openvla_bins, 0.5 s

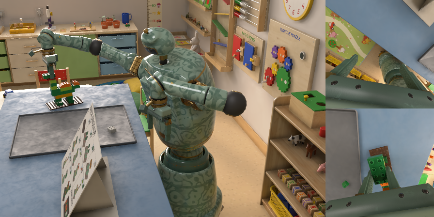R -607 -179 2051, 0 91 40, -50 -35 79, 31. L -16 93 1507, 0 90 43, -58 -35 74, 110. Base. Camera 893, 0 -90 -43

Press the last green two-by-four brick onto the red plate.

128 128 128 128 128 128 106 128 128 128 128 128 128 255 128 128 128
